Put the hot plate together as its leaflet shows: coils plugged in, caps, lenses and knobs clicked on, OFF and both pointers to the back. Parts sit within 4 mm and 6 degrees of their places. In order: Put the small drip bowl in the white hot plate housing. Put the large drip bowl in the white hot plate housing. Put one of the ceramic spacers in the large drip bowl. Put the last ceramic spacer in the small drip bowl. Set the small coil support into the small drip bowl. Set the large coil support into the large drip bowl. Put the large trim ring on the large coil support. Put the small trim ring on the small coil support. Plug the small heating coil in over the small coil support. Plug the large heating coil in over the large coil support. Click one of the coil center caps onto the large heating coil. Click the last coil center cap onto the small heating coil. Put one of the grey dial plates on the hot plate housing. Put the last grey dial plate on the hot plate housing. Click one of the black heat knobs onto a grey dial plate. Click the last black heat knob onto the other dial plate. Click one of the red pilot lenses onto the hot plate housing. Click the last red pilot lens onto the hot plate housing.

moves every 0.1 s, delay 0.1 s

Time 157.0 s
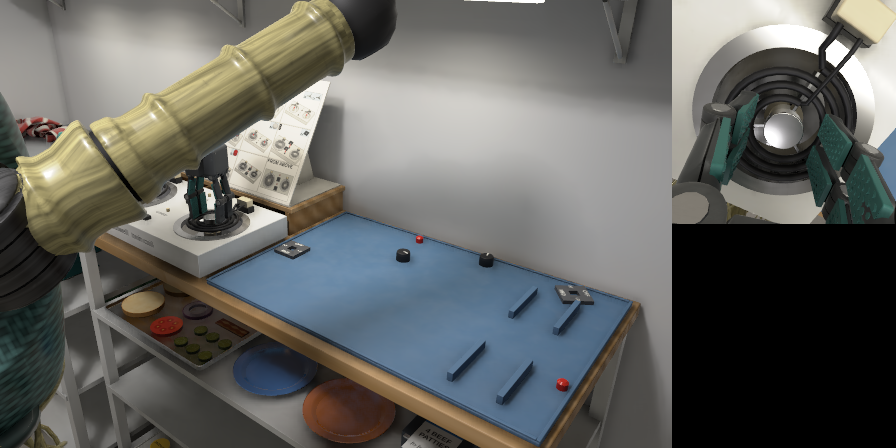C524 R437623543501600500591499458071e510516462

hold
R500494500
R500484500
R504478499500496500500
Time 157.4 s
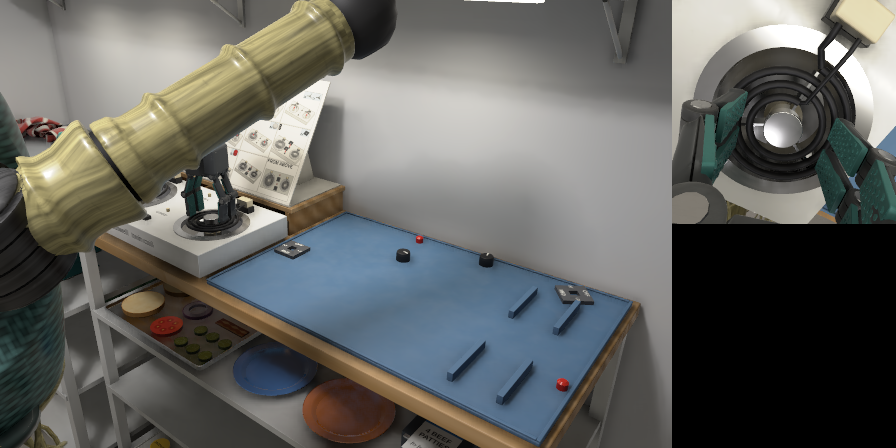C524 R437619543501600500591499458071e510514461

R511480498500490500500e508498486
R517488497500486500500e513507485
R520498497499484500500
R520503497499483500500
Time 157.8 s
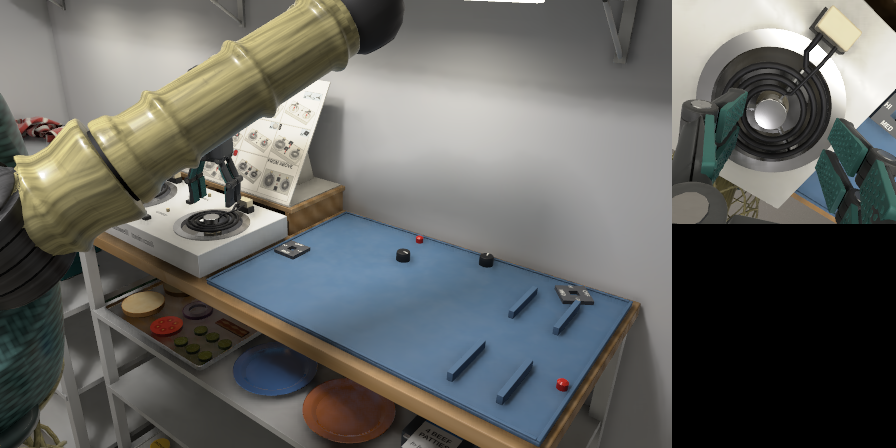C524 R442614542501600500597499474071e515515454

R520504497500482500500
R521503497500482500500e513512486
R521503496500482500500e512512486
R520504497500483500500e510509487
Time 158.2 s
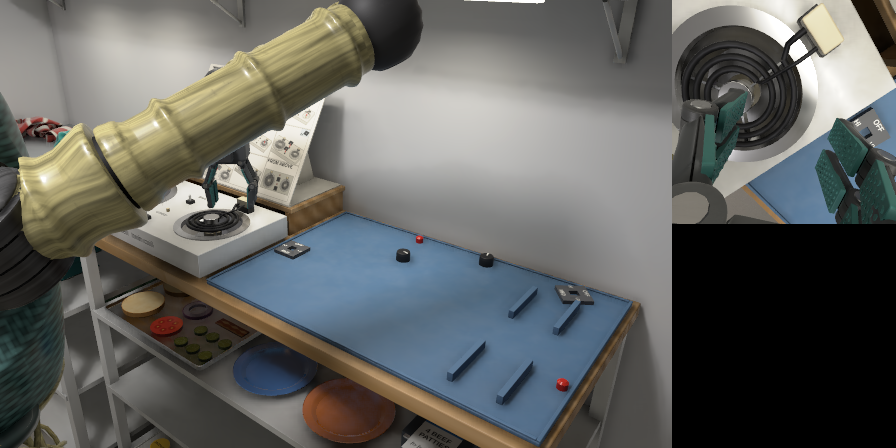C524 R452615541500600500600500501071e520520448

R519504497500483500500e510510487
R520503497500483500500e510511487
R521504496500483499500e509510488
R520504496500483499500e509509487
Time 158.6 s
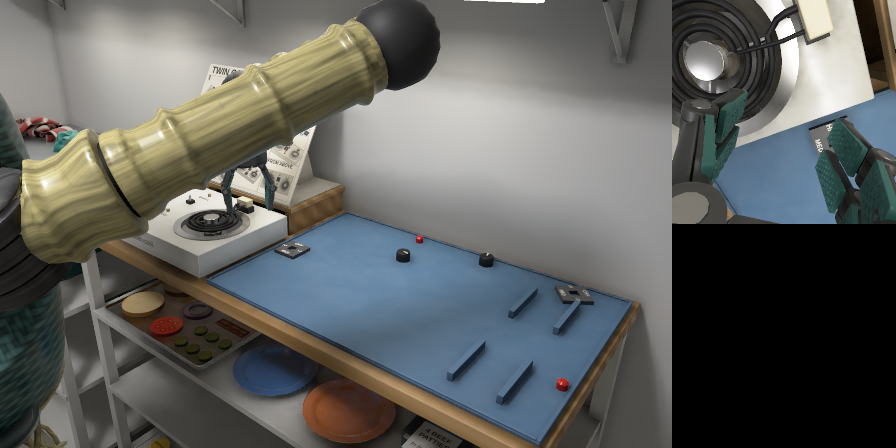C524 R461617539500600500596500528071e524524442

R520504497500482500500
R521503497500482500500
R521503497500483500500
R520504497500483500500e507510489
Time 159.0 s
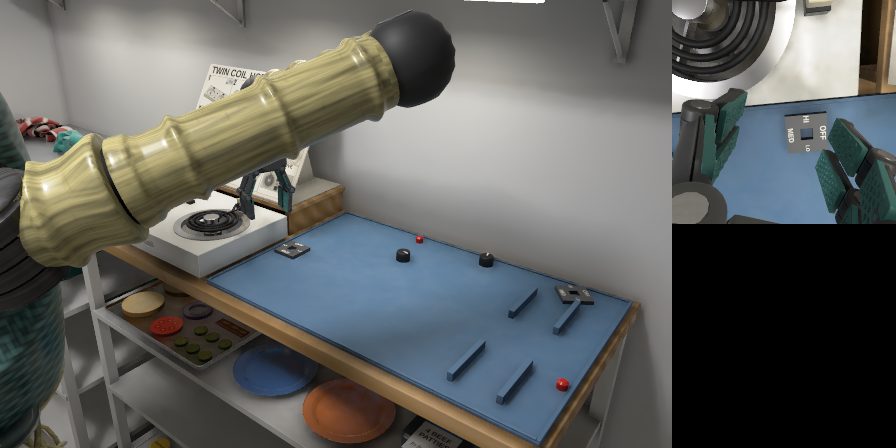C524 R470619538500600500585500553071e528528436

R520504497500482499500e507511489
R519509497500484499500
R516518498500487500500
R511523499500491500500
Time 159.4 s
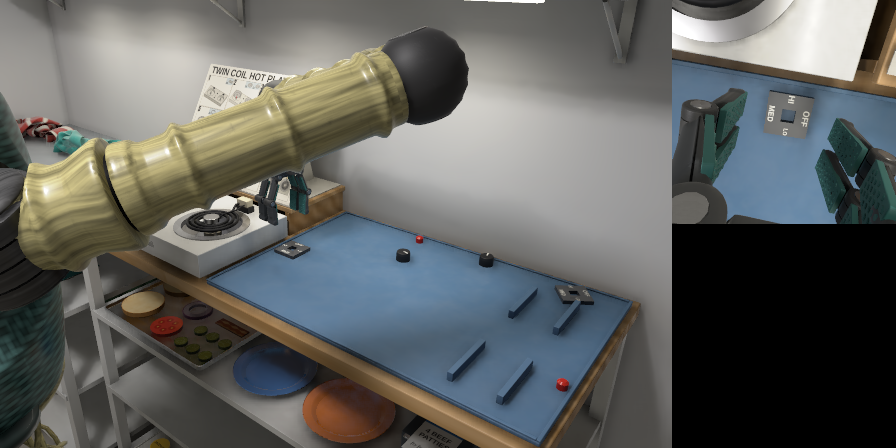C524 R479622536500600500568500573071e531533432

R505523500500496500500e503513502
R501516500e502510503
R499507499
hold
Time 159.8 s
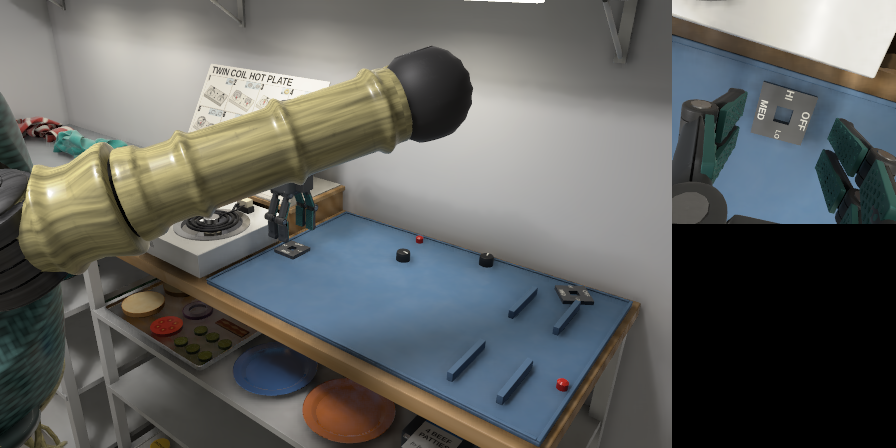C524 R481631536500600500564500577071e532537433

hold
hold
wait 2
R499499501
hold
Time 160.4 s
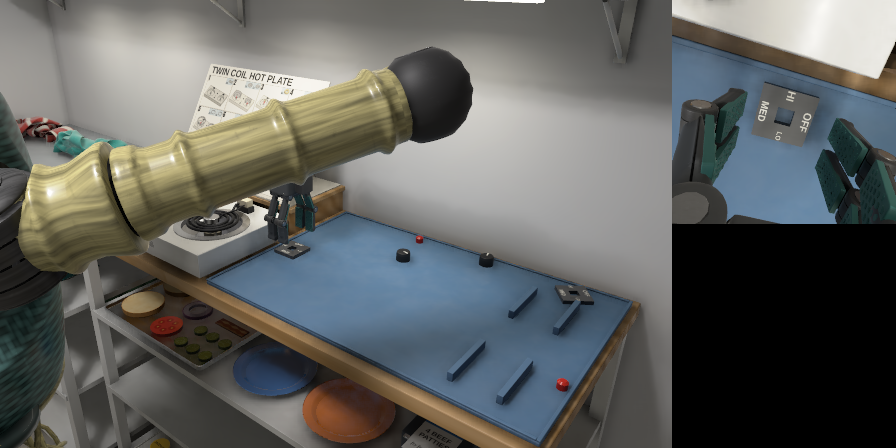C524 R481630536500600500564500577071e532537433

hold
hold
R500507500
R500514500500499500500
R500517500
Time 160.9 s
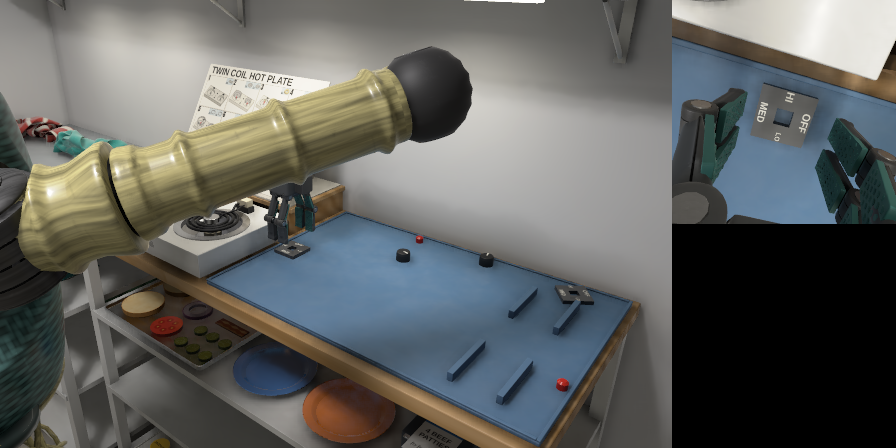C524 R481633536500600500564500577071e532538434

R500515500e501509503
R499512500e501508503
R499509500e501504501
Re500503502
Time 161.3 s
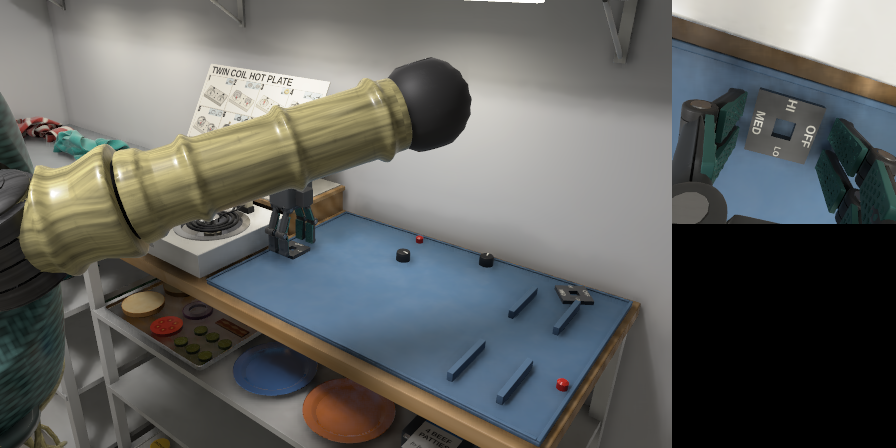C524 R481639536500600500563500577071e532541435

hold
hold
R500500500
R500500500500500500460
R500500500500500500460
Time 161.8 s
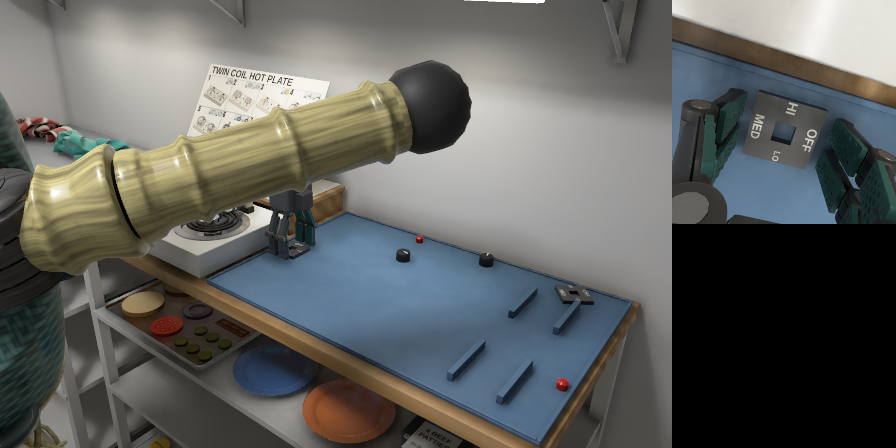C524 R481640536500600500563500577071e532541435

R499500500500500500460
R500500500500500500460
R500498500500500500490
R500489500500500500490
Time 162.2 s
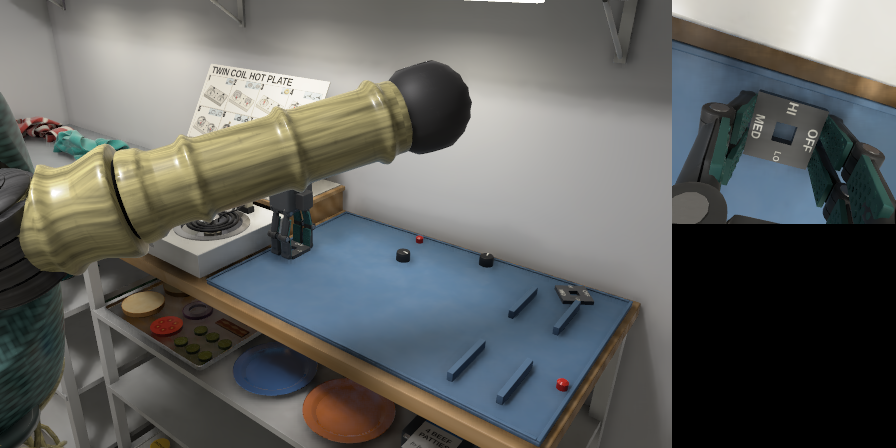C524 R481640536500600500563500577056e532541435

R499478500500500500490
R496466501e497485496
R492459504e496483498
R484459509e492480507
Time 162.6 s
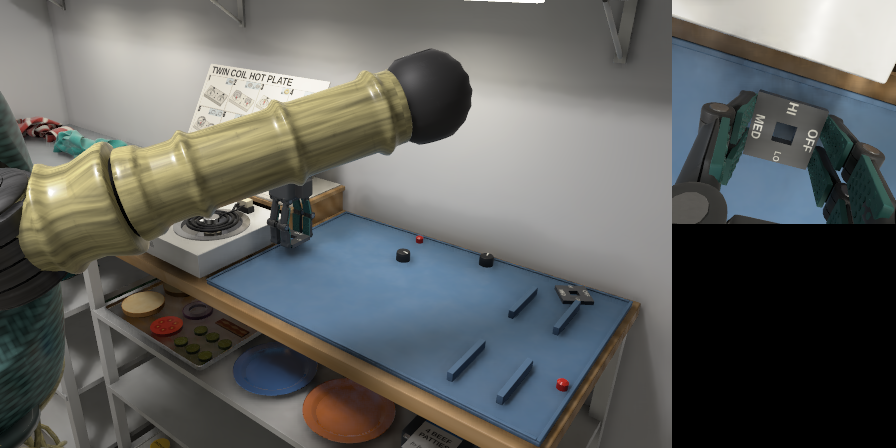C524 R479626537500600500563500577056e531535433

R474465515e488481518
R465476521e484485530
R459487525e482489537
R456494527e480492541
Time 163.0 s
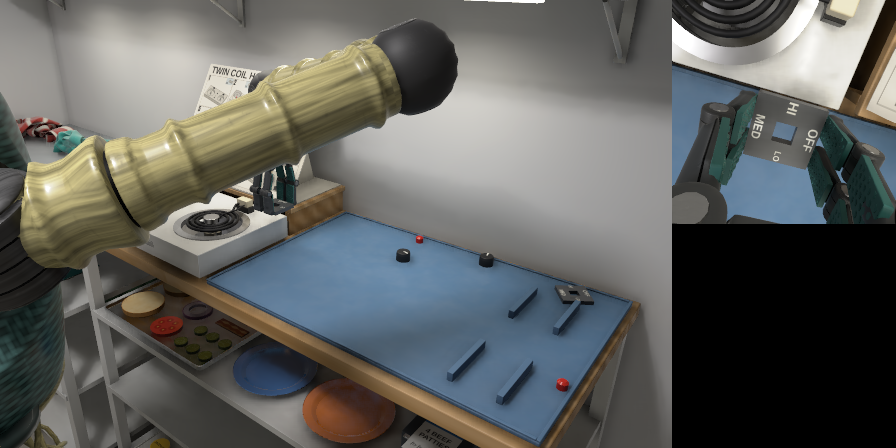C524 R465614545500600500563500577056e524527445

R455497527e479495542
R455499526e477496541
R455499527e475497541
R455499527e474499539
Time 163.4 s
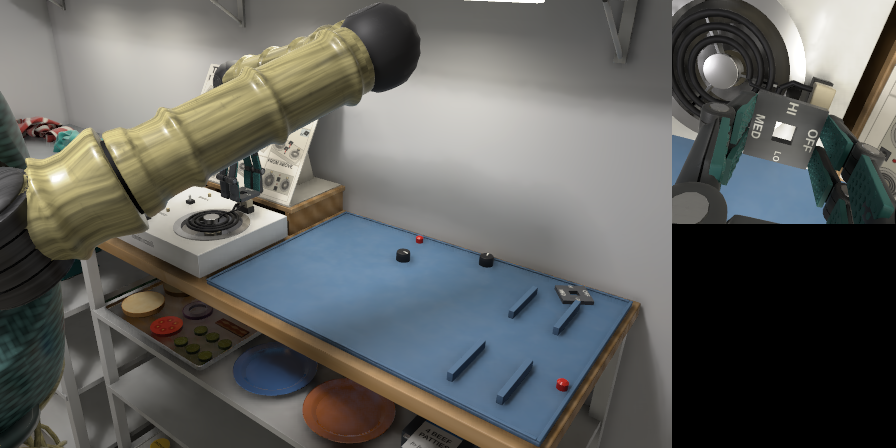C524 R448614556500600499563500577056e514525464

R456498527e473500538
R455499526e471500537
R457501525e470500536
R463509522e474505531
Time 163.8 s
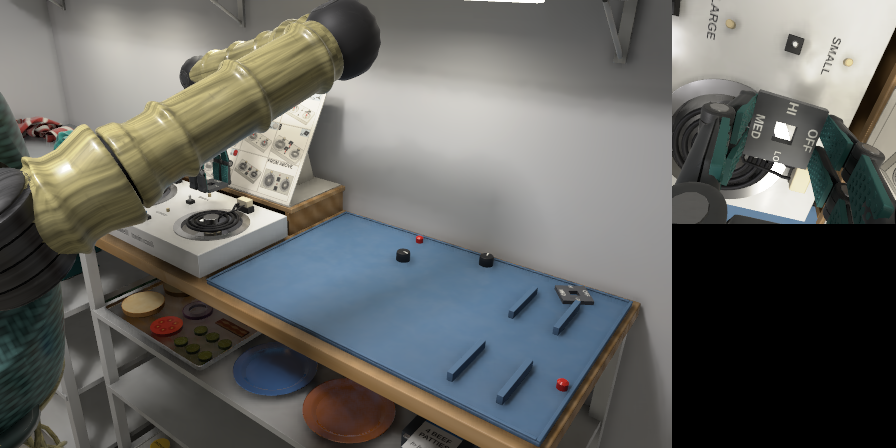C524 R428613568500600499563501577056e501525481

R472518517501500500500e480511526
R485522509e490513516
R496519503e497509507
R500512499e501506502
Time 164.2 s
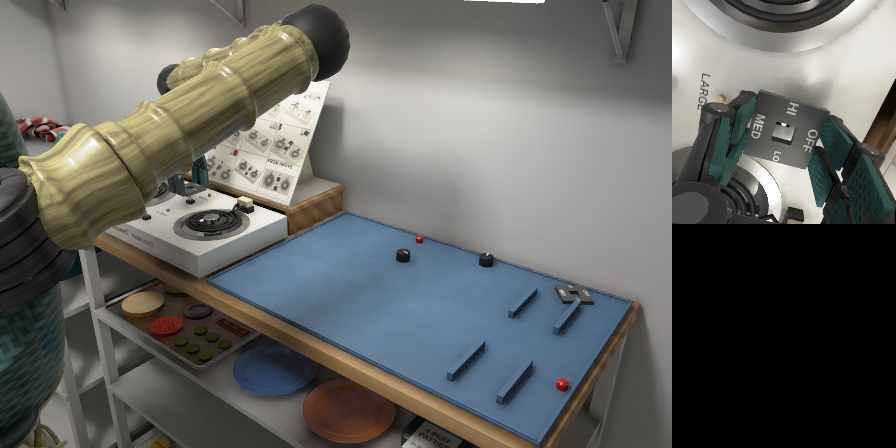C524 R418621574500600500563500577056e495530489

hold
hold
hold
R500502500
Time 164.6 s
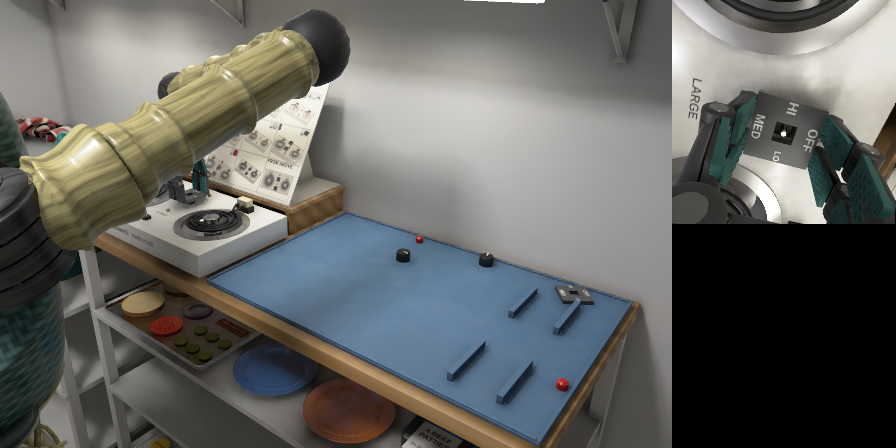C524 R418623574500600500563500577056e495530489

R500505500
R500506500
R500506499
R500506499
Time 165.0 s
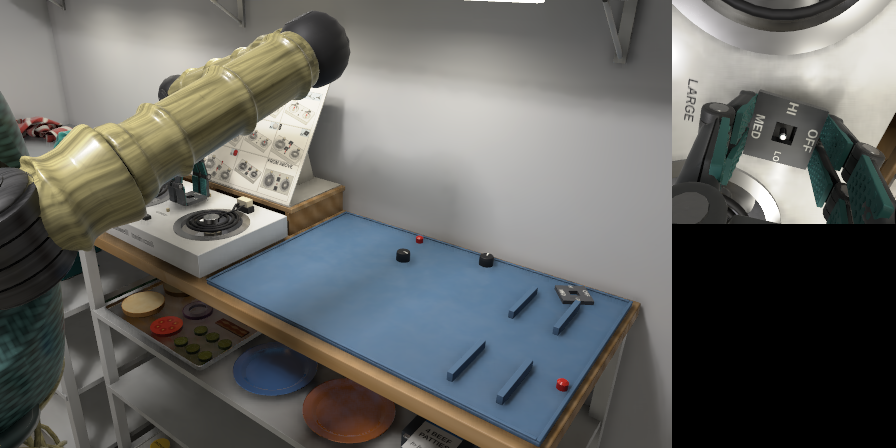C524 R418625574500600500563500577056e495531489

R500508499
hold
hold
R500504499
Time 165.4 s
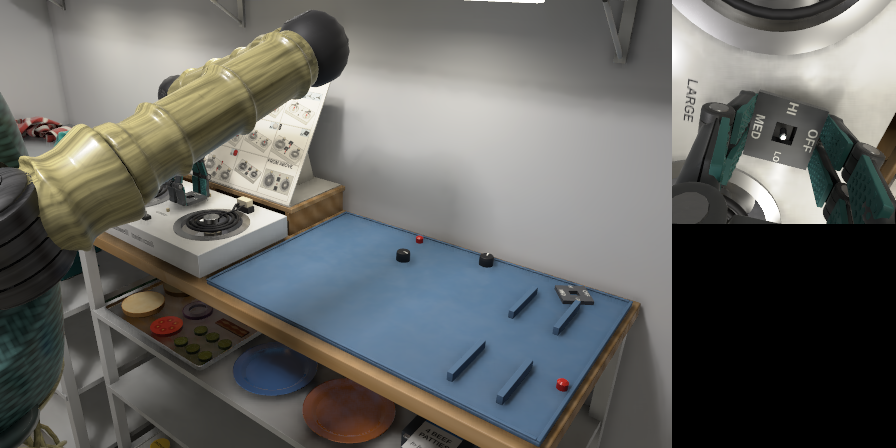C524 R418625574500600500563500577056e495531490

R500500499
R500497499e502502499
R500494500
R500494500
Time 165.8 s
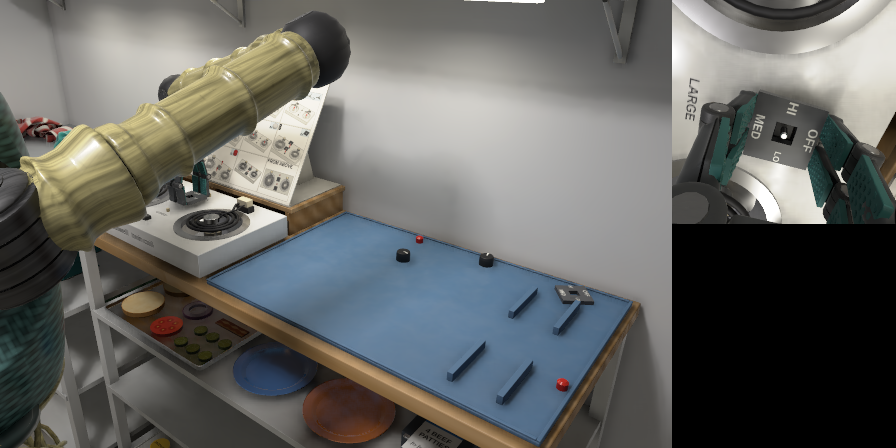C524 R418623574500600500563500577056e496531489

hold
hold
hold
R500503500500500501500
R500506500501500501500
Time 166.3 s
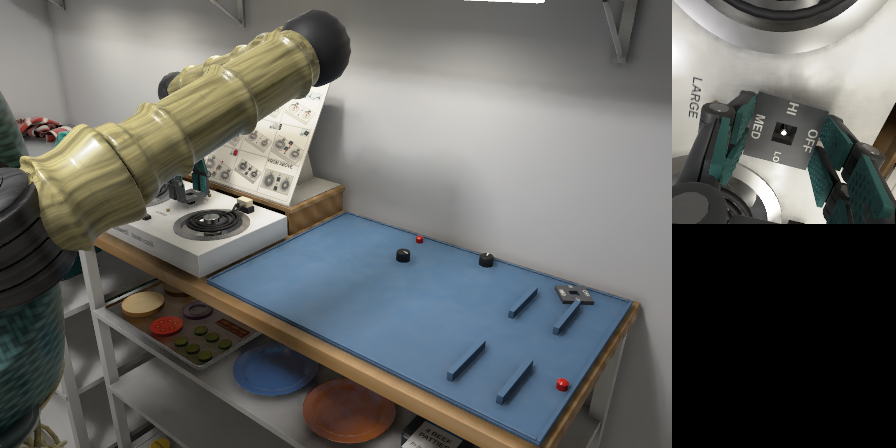C524 R418623574500600500563500577056e496531489

R501507500
R500506499
R500505500
R500504500
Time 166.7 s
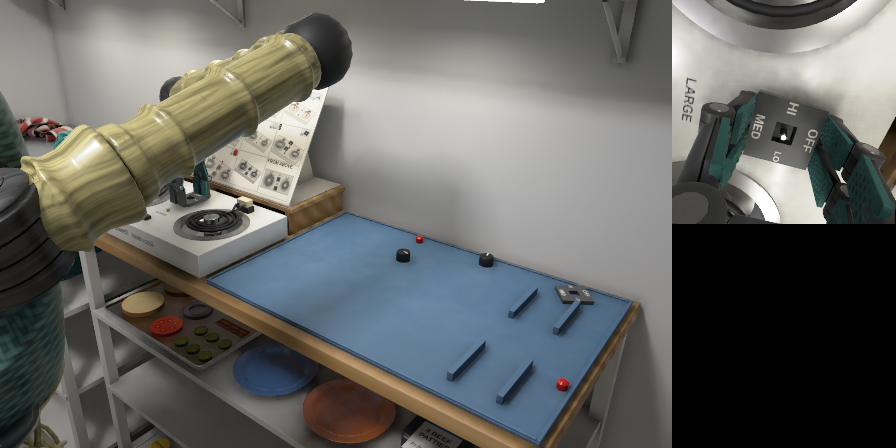C524 R418626574499600501563500577056e496532489

R500503500
hold
hold
R499501500500500500515
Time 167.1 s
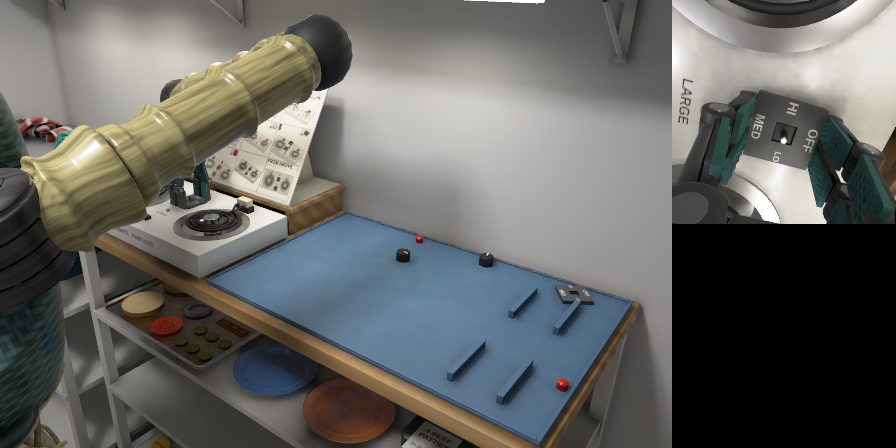C524 R418627574499600501563500577056e496532489

hold
hold
hold
R500493500
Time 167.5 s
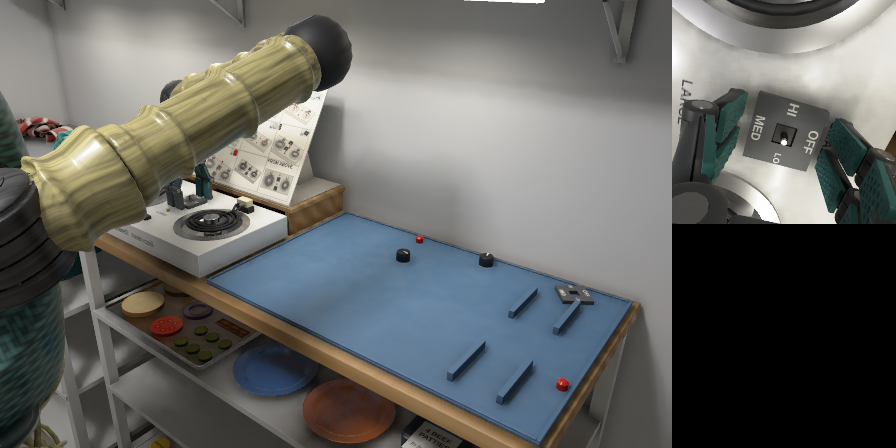C524 R418627574499600501563500577071e496532489

R500483500e501493496
R505473497500501500500e505489490
R515467491500502500500e510484482
R527471485500504500500e518484473
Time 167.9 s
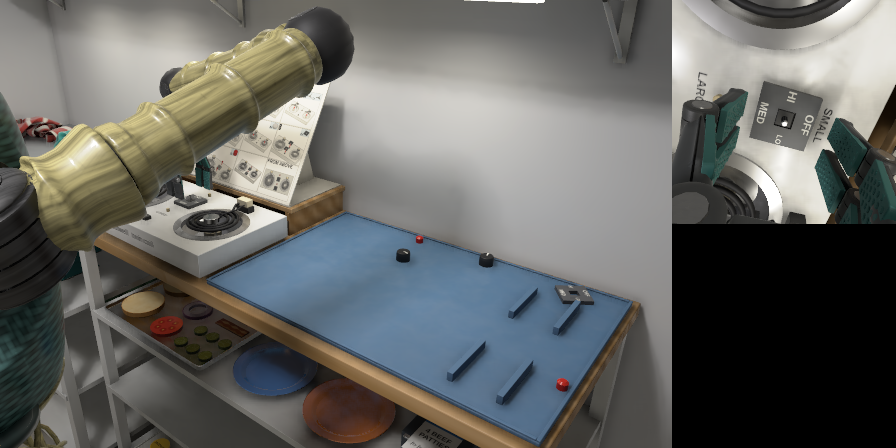C524 R421616572499600501565500576071e498527484

R538486478499505500500e525492468
R545498475499506500500e529497464
R546503475500507500500e529500462
R547503474500507499500e528502461
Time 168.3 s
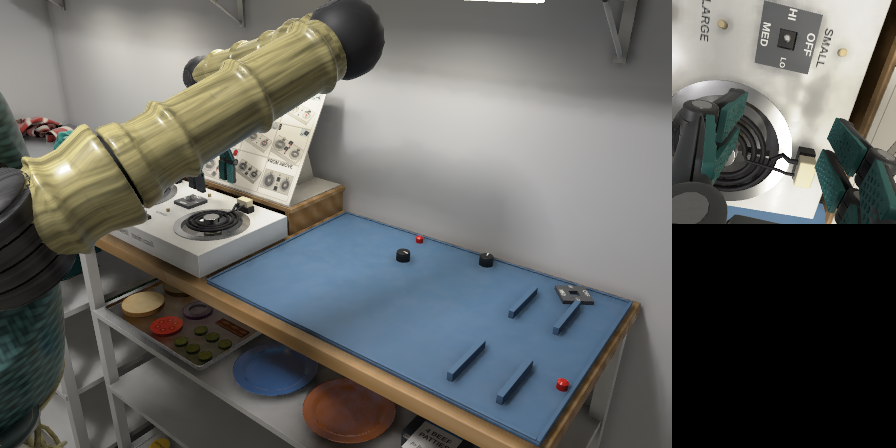C524 R442614560499600502572500569071e511525468

R546503473499507499500e525502462
R546503474499507500500e523501461
R546503475499506500500e522503460
R547503475499506500500e520504460
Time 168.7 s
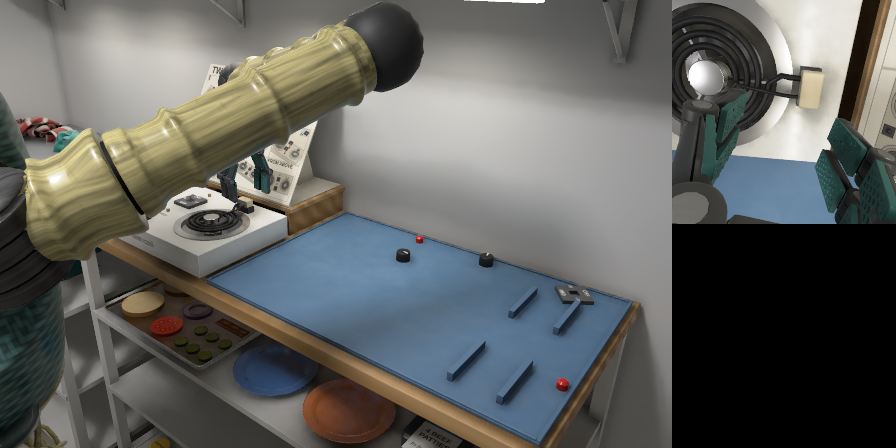C524 R460615550499600501578500562071e522526450

R547503476500507500500e518504460
R547503477500507499500e516505461
R547503477499507499500e515506462
R547503478499506499500e513507463
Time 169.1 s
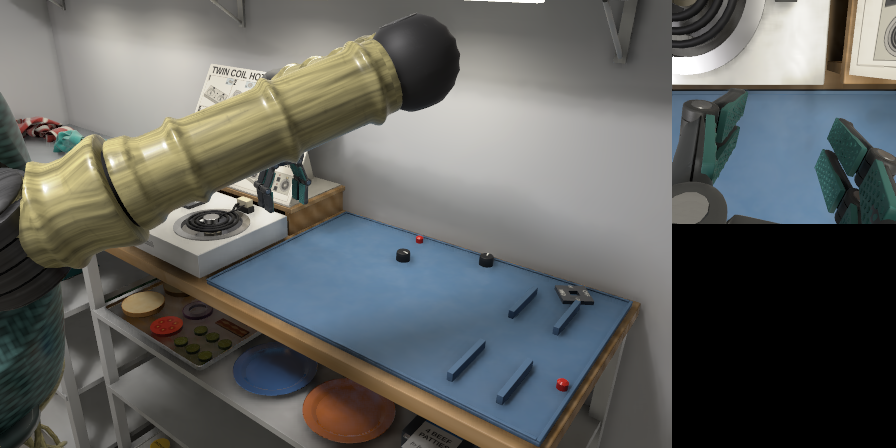C524 R481616539499600501584500554071e529529432

R548502479500506500500e511507464
R548502478500507500500e510507463
R548502478499507499500e508507467
R549503479499507499500e507508469
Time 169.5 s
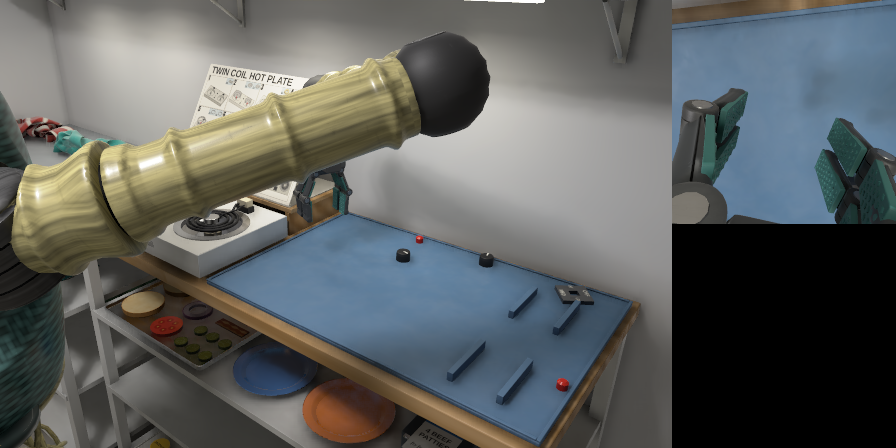C524 R506617528500600501590500544071e534532416

R548503481500507499500e506509470
R548503481500507499500e504507474
R550503481499506500500e503506475
R549502482500506500500e503508477
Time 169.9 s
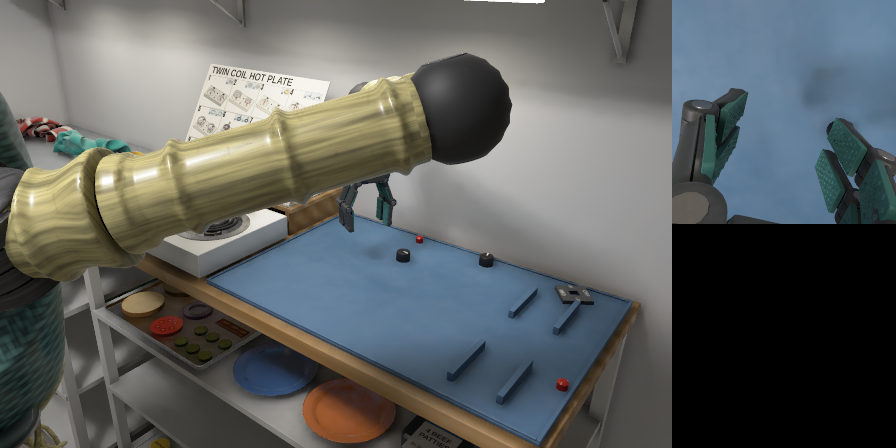C524 R528619519499600500594501534071e536536403

R548503481500507499500e503510478
R549503481499507499500e502508481
R549502482500507499500e501506484
R549502482500507499500e501506485
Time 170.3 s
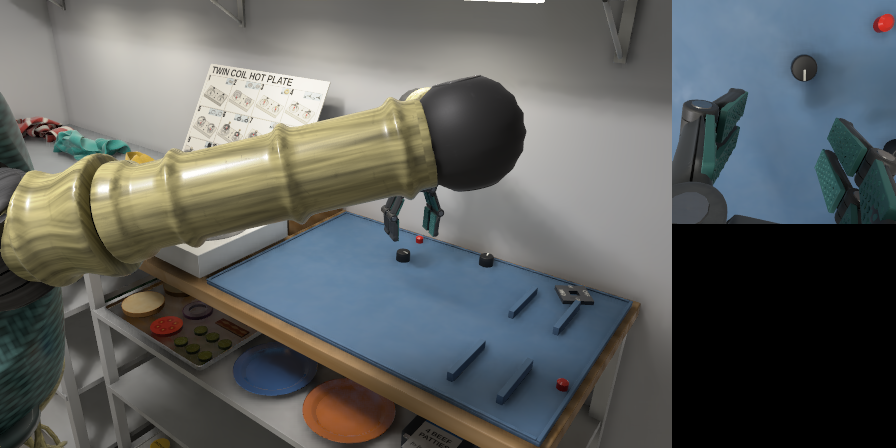C524 R548620512500600500597500525071e537539394

R548502482500506499500e501506488
R549503481500506499500e501506490
R550502481500507499500e501507492
R548502482500507499500e501506495
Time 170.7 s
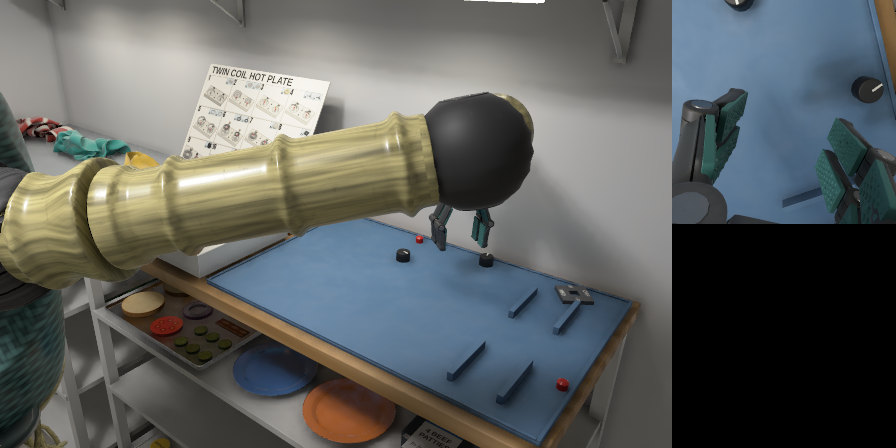C524 R570622503500600500599500515071e537543389

R548502482499507499500e501506498
R549502482499507499500e501506500
R549503482500507499500e501505501
R549502482500506499500e501505504
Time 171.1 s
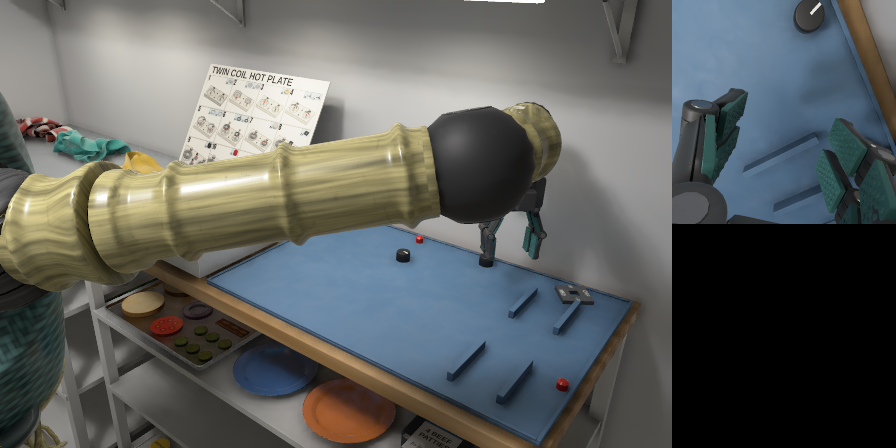C524 R592623495500600500600500505071e538545389

R548502482500506499500e502506508
R546504483500506499500e502507510
R543506485500506499500e502508513
R531511489500505499500
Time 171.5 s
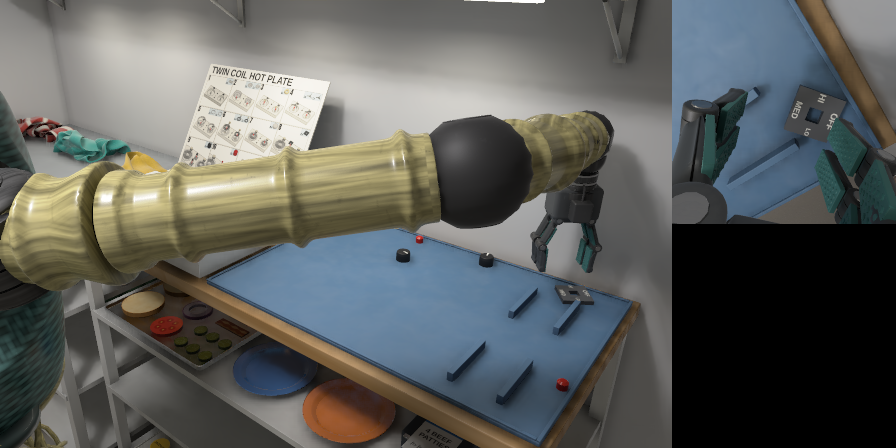C524 R613625486499600500600501495071e539549394

R515516496
R503514500
R499506501
hold
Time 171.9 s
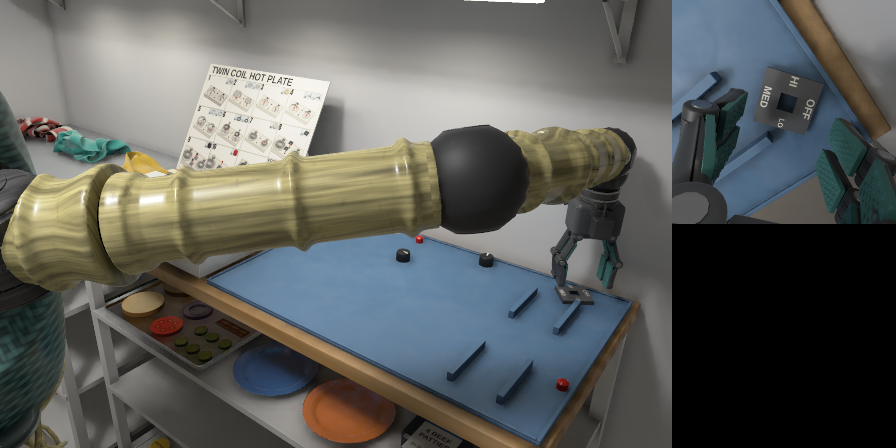C524 R617631485500600500600500493071e539551396

hold
hold
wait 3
R499498501
hold
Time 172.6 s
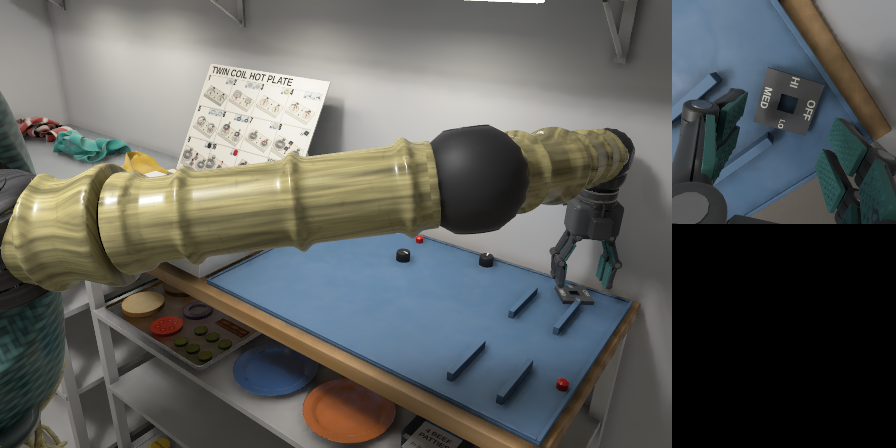C524 R617631485500600500600500493071e539551395

hold
hold
R499507500
R499514500
R499516501
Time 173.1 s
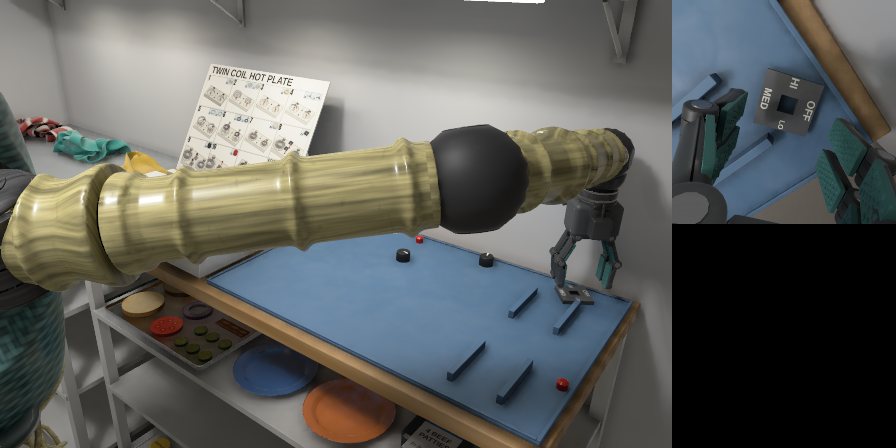C524 R617633485500600500600500493071e539552396

R499515501
R499511500
R499507500
R499504501
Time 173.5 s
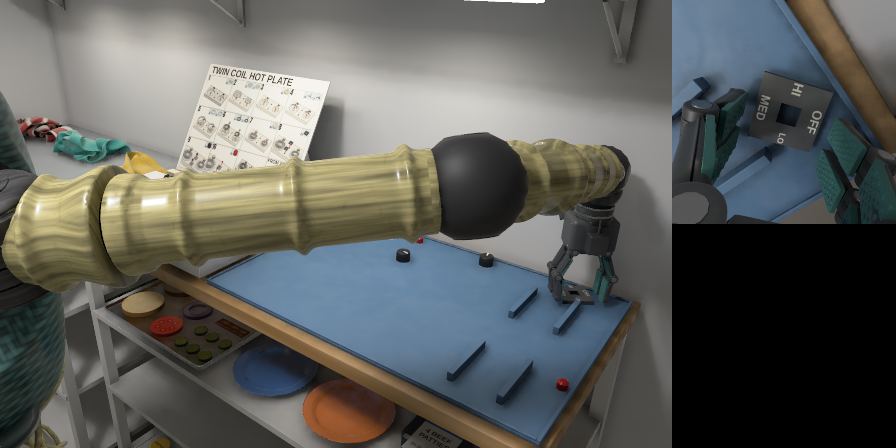C524 R617639485500600499600500493071e540554397

hold
hold
hold
R499499500500500500460
R499499500500500500460
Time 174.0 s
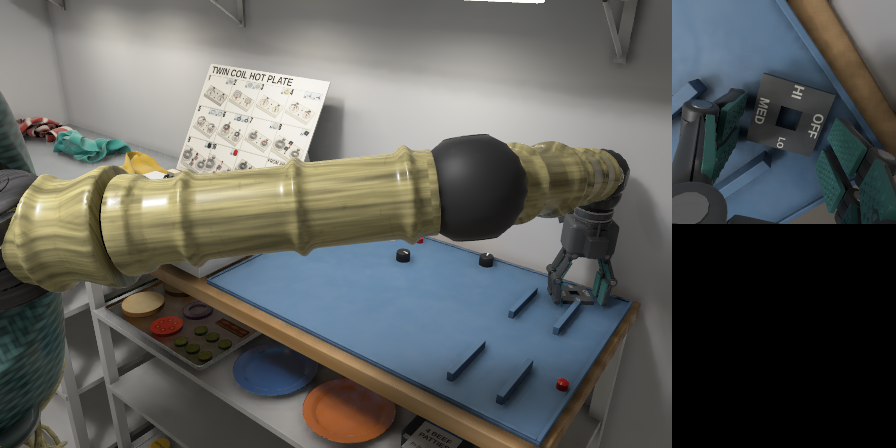C524 R617640485500600500600500493071e540554397

R499499500500500500460
R499499500500500500460
R500499500500500500490
R500499500500500500490
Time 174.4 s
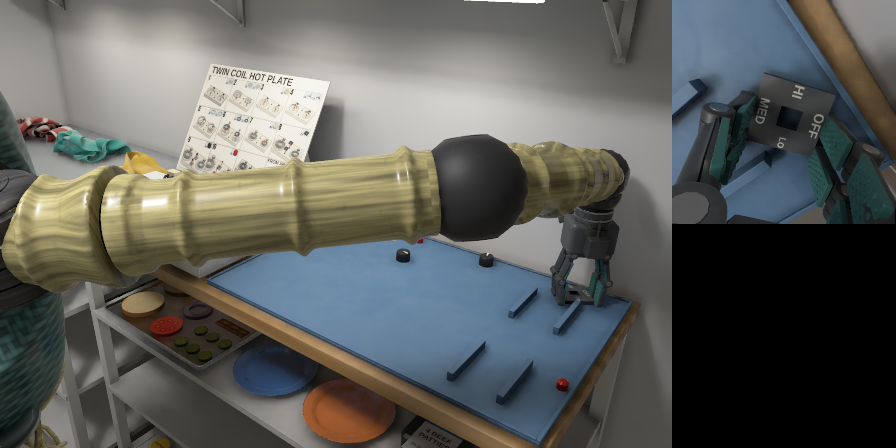C524 R617640485500600500600500493056e540554397

R498493501500500500490e500500498
R497482501e499496495
R488475503500499500500e499491492
R473474507499497500500
